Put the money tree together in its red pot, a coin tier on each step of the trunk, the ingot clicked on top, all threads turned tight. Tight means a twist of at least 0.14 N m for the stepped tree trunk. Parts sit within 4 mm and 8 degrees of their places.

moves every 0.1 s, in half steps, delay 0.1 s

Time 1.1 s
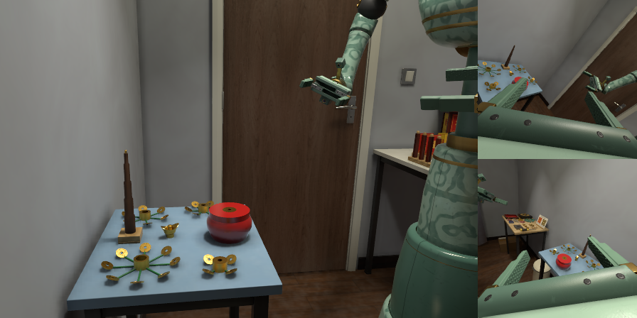C514 R560512500447506416421460547110e613442559 L582506393432507573566462565110e673454357

hold
B502498502
B506494506
B512488511
B519481517
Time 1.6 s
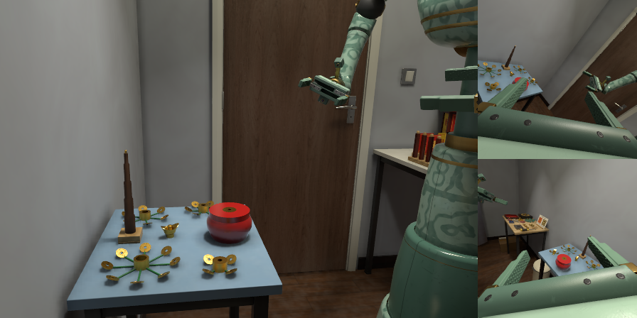C514 R555512500449506415420460545110e609442560 L580506394431507572565462566110e672454359

B525475522
B529471527
B532468530
B535465533
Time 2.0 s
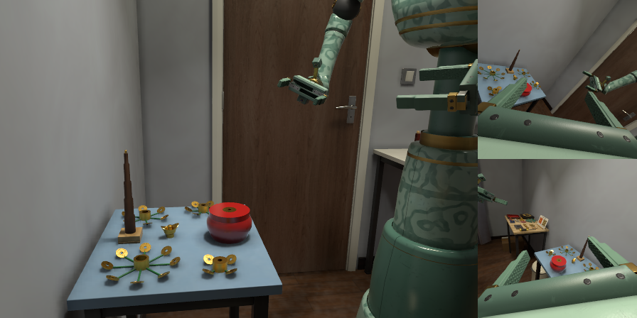C514 R538512503454506411417460540110e587442566 L571506398426507567560462570110e665454370

B537464534
B537464534
B536465533
B533467530
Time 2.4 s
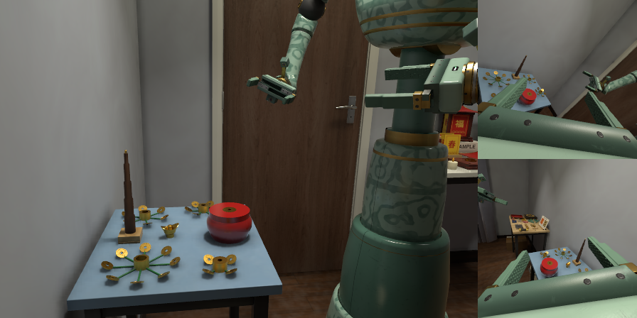C514 R515512503463506407414460531110e557442571 L558506402420507559553462576110e654454384

B530471527
B525475523
B520480519
B514486513
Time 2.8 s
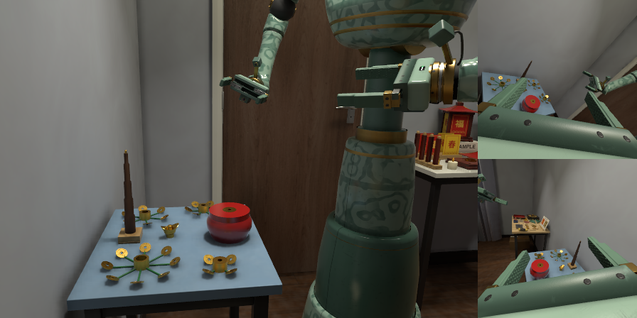C514 R499513502470506405412460525110e536442573 L548506404416507554547462579110e645454393

B508492507
hold
hold
hold
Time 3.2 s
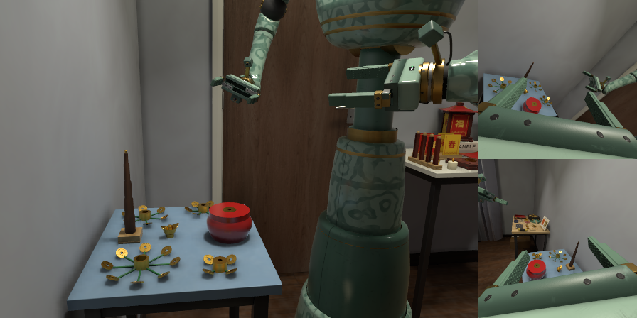C514 R496512502471506404412460524110e532442573 L546506405415507553547462580110e644454394

hold
hold
hold
hold
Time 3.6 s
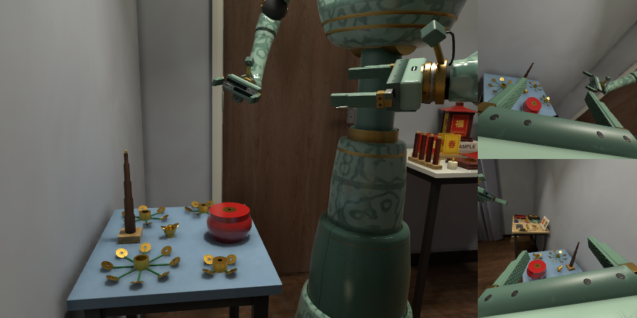C514 R496512502471506404412460524110e532442573 L546506405415507553547462580110e644454394

hold
R502498499
L500498500
hold
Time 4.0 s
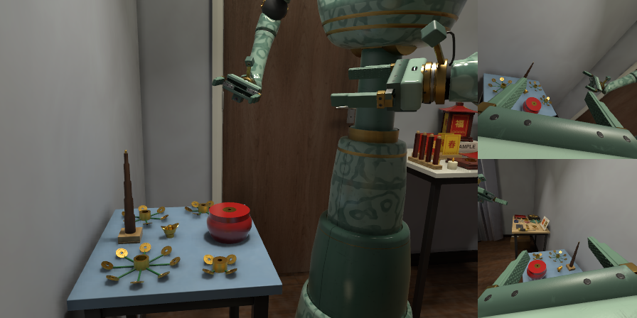C514 R496512502471506404412460524110e532442573 L546506405415507553547462580110e644454394

Re499502507 Le506506499
Re498502514 Le510510497
Re497504517 Le513512496
Re497502517 Le513512496
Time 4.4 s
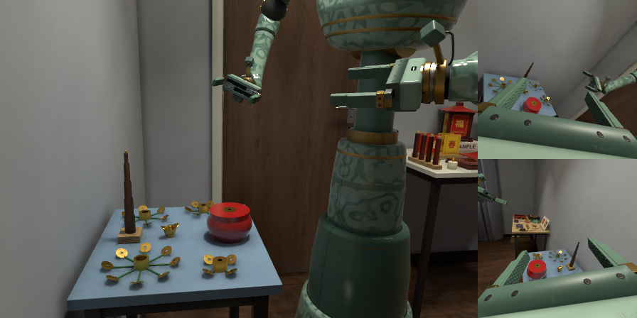C514 R496512502471506404412460524110e532442575 L546506405415507553547462580110e645456394

Re497504517 Le513514496
Re496504518 Le515516495
Re496506520 Le517518494
Re496506522 L502498499e517518494
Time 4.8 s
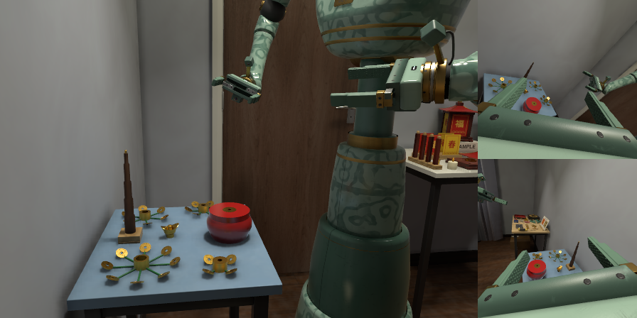C514 R496512502471506404412460524110e531444579 L546506405415507553547462580110e649459393

Re496506522 L502498499e518520491
R500498500e493506521 Le518522491
R498498501e493508521 Le518524491
Re493508521 Le519524488
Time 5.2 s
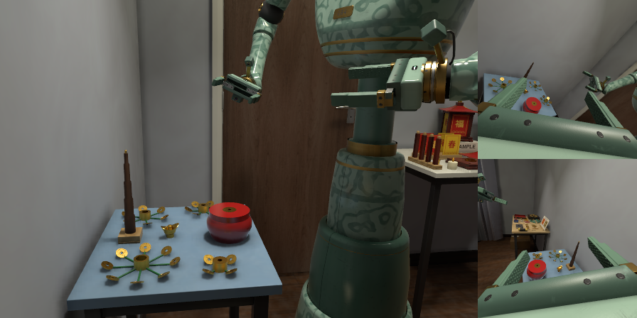C514 R496512502471506404412460524110e530445584 L546506405415507553547462580110e652464391

Re493508521 Le519526488
Re492508520 L501498497e519526488
Re494508519 Le518526487
Re493508517 Le515524486
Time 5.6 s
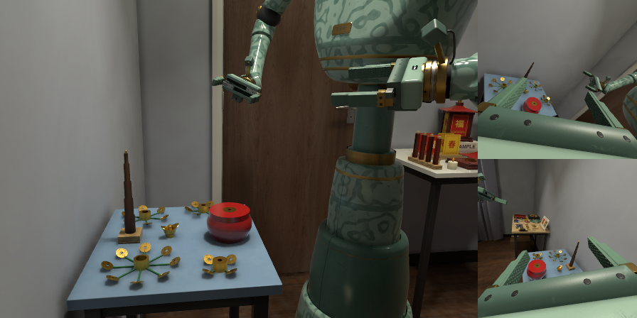C514 R496512502471506404412460524110e528446588 L547506405415507553547462580110e656469388

Re492506515 Le513524487
Re488506513 Le513524487
Re488506513 Le513524487
Re490506512 Le513524485
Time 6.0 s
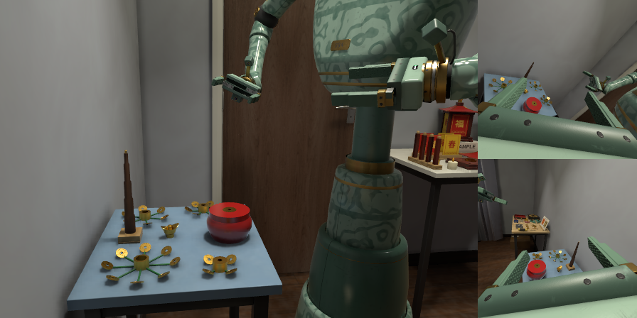C514 R496512502471506404411460524110e526448591 L546506405416508553547462580110e659474385

Re489504510 Le513522485
Re488504508 Le511522486
Re487504506 Le511520486
Re487504504 Le510520484
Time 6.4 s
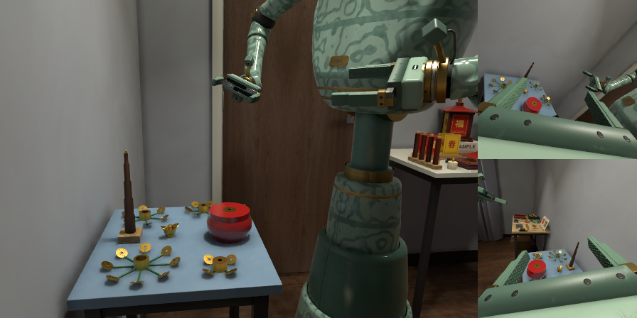C514 R496512502471507404411460524110e524448593 L546506405416508553547462580110e661478382

R497498499e486502503 Le508520485
Re486500503 L501500497e508520485
Re485500501 Le508520485
Re484500499 Le507520483
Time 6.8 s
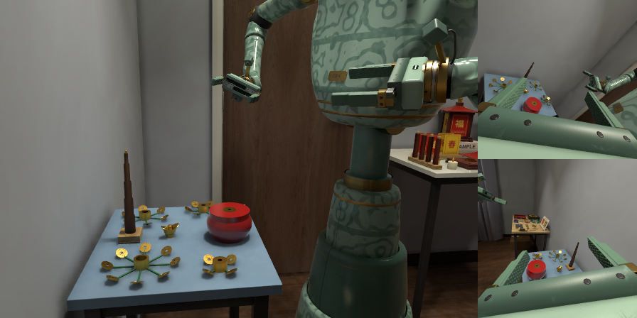C514 R496512502471507404411460524110e521448593 L547506405416508553547462580110e662482378

Re483498497 Le507518483
Re484498495 L500500500500498500500e505518484
Re483498493 Le505518484
Re486498494 Le504516485
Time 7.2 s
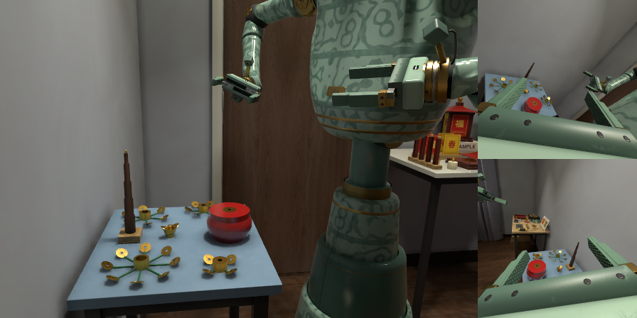C514 R496512502471506404411460524110e517447592 L546506405415508552546462580110e664486374

R500502500e487498493 L500498500501500502500e501514488
Re490500494 Le500512491
Re493500495 Le501510493
L500502500
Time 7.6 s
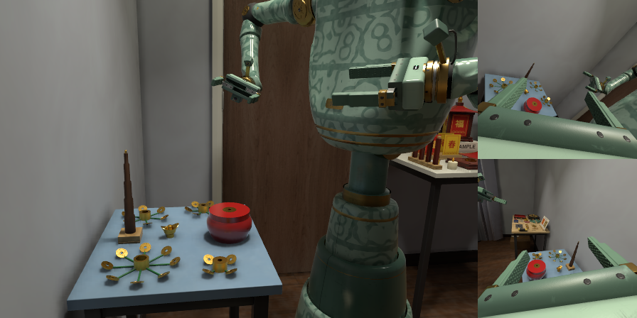C514 R496512502471507404411460524110e515446591 L546506405415507553546462580110e664488372

Re496500496 Le500506496
hold
Re496502496 Le501506497
hold
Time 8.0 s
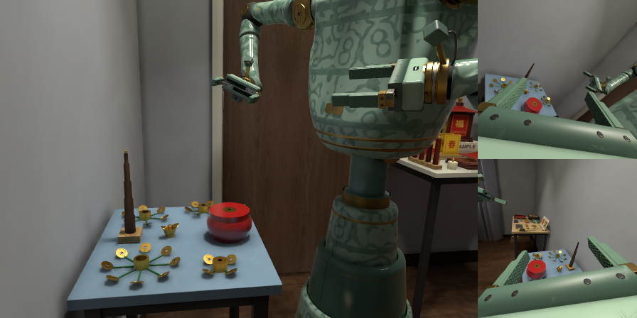C514 R496512502471506404411460524110e514446590 L546506405415507553546462580110e664489371

hold
hold
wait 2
R502498499500500504500
R500494496498498514500
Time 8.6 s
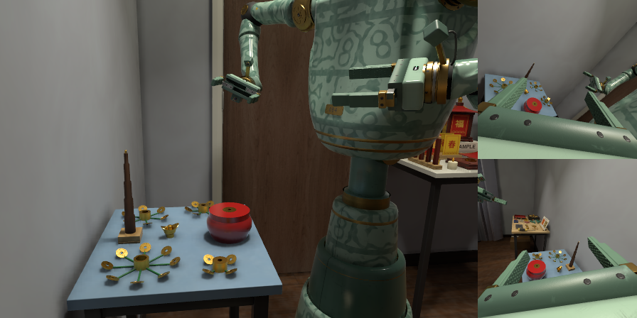C514 R496512502471506404411460524110e514446590 L546506405415507553546462580110e664489371

R503486492497494526500
R503480487495490538500
R505474484493486553500
R510470479491484567500
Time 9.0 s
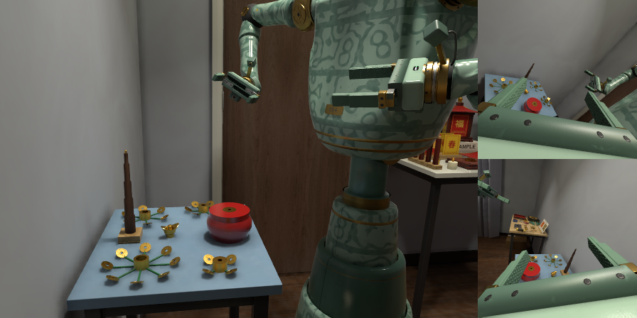C514 R497508499477496403424438520110e515450591 L546506405415507553546462580110e664489371

R515468477488484578500
R523468475484484589500
R529470472481482601500
R534474470478482612500e502560495
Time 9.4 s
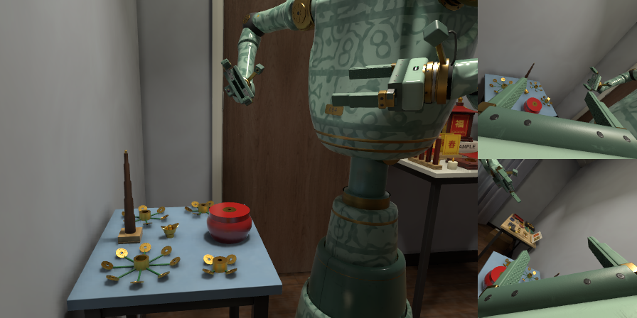C514 R500502495494479402465409522110e517459592 L546506405415507553546462580110e664489371

R540480469471482617500e491560487
R546490468464482625500e479560477
R546502468458480631500e470558468
R544514467452478636500e464554460
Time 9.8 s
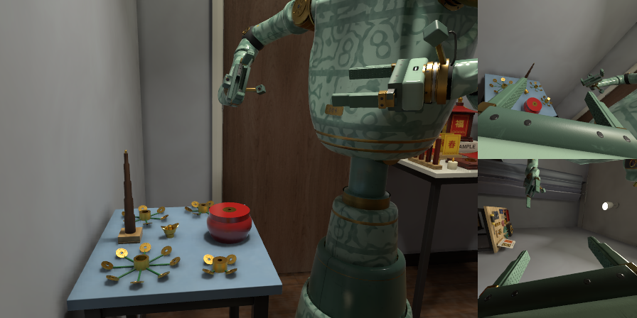C514 R510500488536468412549427547110e513472587 L546506405415507553546462580110e664489371

R539528467447476636500e457548450
R529540468442470634500e451540442
R514550466436464635500e444530432
R496558466434456632500e438518426
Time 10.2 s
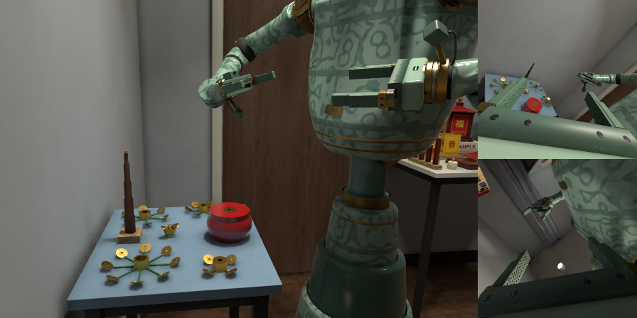C514 R516506482571486431570505571110e503480575 L546506405415507553546462580110e664489371

R477562467434450627500e436504420
R454560467437442621500e436490418
R434552466442436616500e440476416
R415540464448430611500e445464416
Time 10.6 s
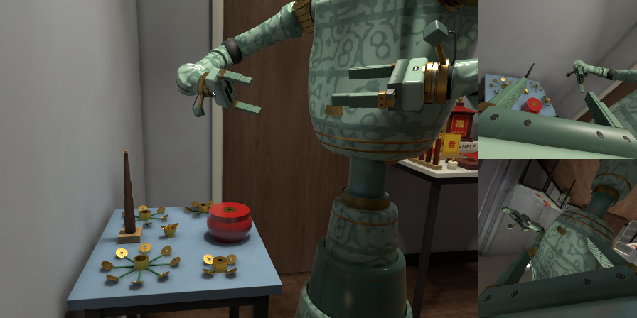C514 R509518475585532459502577563110e490479558 L546506405415507553546462580110e664489371

R401526467457428602500
R390510468466428593500
R384492469476430586500
R384476469484434580500e472440436
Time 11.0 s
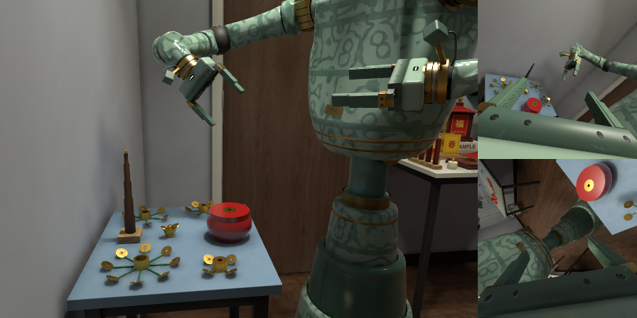C514 R485522467556581483420558514110e481469543 L546506405415507553546462580110e664489371

R390462472492440569500e481444445
R401454476497446562500e486448449
R414452480502454553500e491450460
R428454485504462543500e494458465
